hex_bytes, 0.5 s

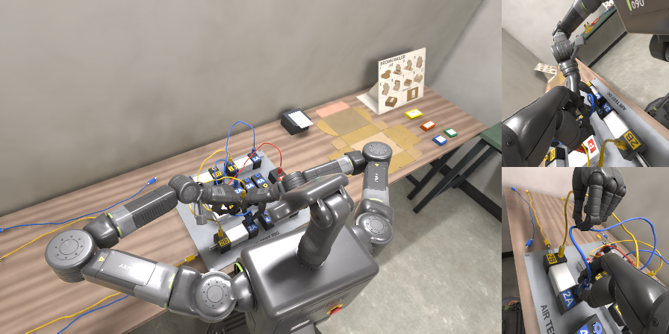R 91 953 571, -15 96 -23, -95 -8 31, 8, tips 15 34 124, 24 55 125, 6 59 125, -11 42 56, -22 42 51. L 13 872 535, 18 98 7, -91 19 -37, 0, tips 18 -39 107, 20 -52 109, 7 -45 63, -10 -43 56, -22 -42 51. Base. Camera 1863, 7 76 64, 100 -10 0

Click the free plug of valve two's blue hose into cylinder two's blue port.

7E77EE8617F28107FDFFF8048207FA7F77EC7FB8037E47F7800800800800800800800800800800800800FFF800800800800800800800800800800800800800800800800800800
